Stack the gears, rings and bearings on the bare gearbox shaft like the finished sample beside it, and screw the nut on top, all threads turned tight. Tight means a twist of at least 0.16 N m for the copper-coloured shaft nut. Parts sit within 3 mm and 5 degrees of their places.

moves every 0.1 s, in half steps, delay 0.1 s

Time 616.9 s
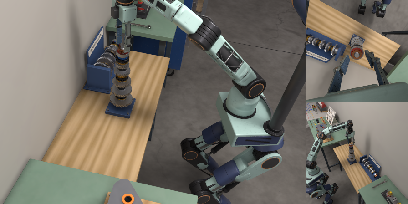C543 R486685540500600499551499414060e560645503

R538452496
R559458493498500499500
R575468487e573448473
R579480487
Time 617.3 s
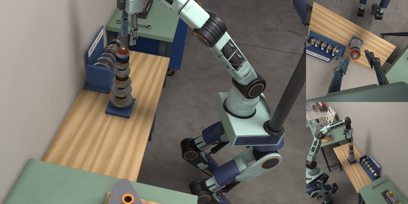C543 R493676539500600499551499414060e565640502

R568488488
R550494493
R526498497
hold
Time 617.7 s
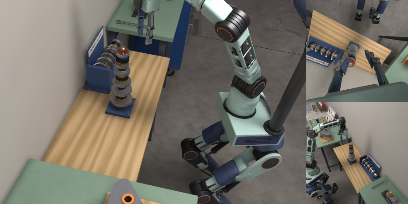C543 R508673537499600499551499414060e581631497

R500500500
hold
hold
hold
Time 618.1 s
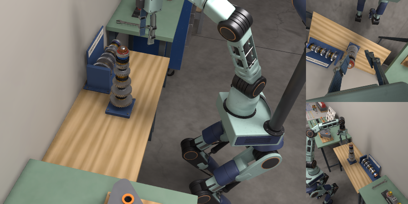C543 R509672537500600499551499414060e582630497

hold
hold
hold
hold
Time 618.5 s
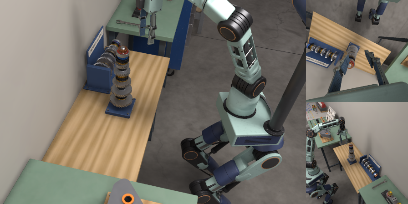C543 R509672537500600499551499414060e582630497

hold
hold
hold
hold
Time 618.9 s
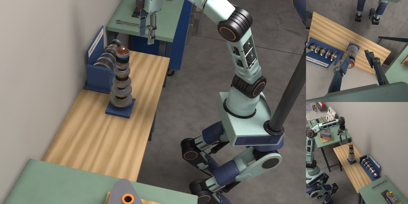C543 R509672537500600499551499414060e582630497

done
